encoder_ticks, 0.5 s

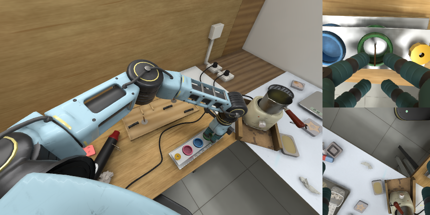R joints 35 136 -9 110 138 -105 -83, 271 -412 470, 0 0 -100, 0 100 0, 112, tips 19 -66 131, 19 66 131, -19 66 131, -19 -66 131. L joints 86 -3 -110 65 -85 70 38, 474 -62 65, 0 0 -100, 87 -50 0, 14, tips 18 15 131, 19 -15 131, -19 -14 131, -19 14 131. Torso joints 681. Base. Head 26 51. Camera 121 31 625, 56 27 -78, 44 -90 0
2451,3600,1943,3298,3618,858,1109,112,19,-66,131,19,66,131,-19,66,131,-19,-66,131,3023,2014,793,2791,1077,2843,2486,14,18,15,131,19,-15,131,-19,-14,131,-19,14,131,681,0,0,2048,2341,2634

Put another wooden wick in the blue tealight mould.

2451,3601,1944,3299,3619,858,1110,112,19,-66,131,19,66,131,-19,66,131,-19,-66,131,3096,2140,808,2961,1085,2865,2528,13,18,14,131,19,-15,131,-19,-14,131,-19,14,131,681,0,0,2048,2341,2634
